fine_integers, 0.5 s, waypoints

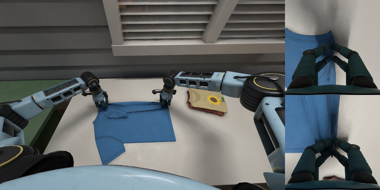R 511 -84 29, -1 0 -100, 98 17 -1, 0, tips 18 -8 131, 19 8 133, -19 7 132, -19 -10 131. L 440 320 30, 0 0 -100, 98 17 0, 0, tips 18 5 131, 19 -11 132, -19 -10 129, -19 7 129. Base. Head 8 52. Camera 129 12 581, 61 8 -79, 14 -99 0
51068,-8423,2865,-20164,-24004,25,42,1842,-842,13108,1857,820,13275,-1857,652,13199,-1857,-1039,13122,43950,32019,3010,-20183,-24052,27,0,1823,527,13119,1857,-1055,13151,-1857,-1011,12941,-1857,687,12918,0,0,0,1392,9075

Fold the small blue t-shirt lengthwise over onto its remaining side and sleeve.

46995,-9176,7699,-20118,-23953,119,0,1848,1851,11449,1857,-3233,10191,-1857,-3112,10238,-1857,2701,10457,39885,31283,7806,-20153,-24015,121,0,1820,-2096,11373,1857,2874,10366,-1857,2184,10743,-1857,-2493,10711,-13,-7,-1,1397,9076
